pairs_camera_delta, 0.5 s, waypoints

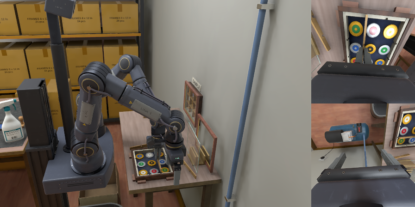R 66 266 1013, -1 90 43, -18 -42 89, 110. L 10 274 1330, -2 89 45, -98 6 -17, 4. Base. Camera 876, 1 -90 -43

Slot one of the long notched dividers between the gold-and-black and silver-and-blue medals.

R: position x=+0 y=-1 z=+0 rotation rx=+0.0 ry=+0.0 rz=-0.1 | L: position x=-1 y=+2 z=+2 rotation rx=+0.0 ry=-0.3 rz=-0.1 grip=-3 | base forward=+0 left=+0 turn_left=+0.0
